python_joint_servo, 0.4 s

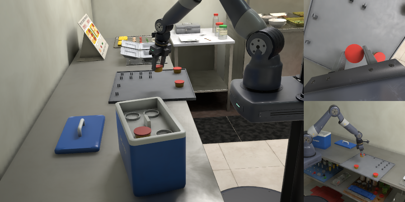R joints 45 50 79 -4 36 8, 448 -402 125, 15 -21 -97, -76 -65 2, 49. Torso joints 582. Base. Camera 541 1224 629, -3 -92 -39, -100 5 -4
arm.servo_j([0.786, 0.867, 1.383, -0.074, 0.632, 0.132])
arm.gripper.move(0.049)
torso.move(0.582)
base.move(0.000, 0.000, 0.000)

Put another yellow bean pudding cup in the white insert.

arm.servo_j([0.621, 0.727, 1.560, -0.059, 0.612, 0.134])
arm.gripper.move(0.047)
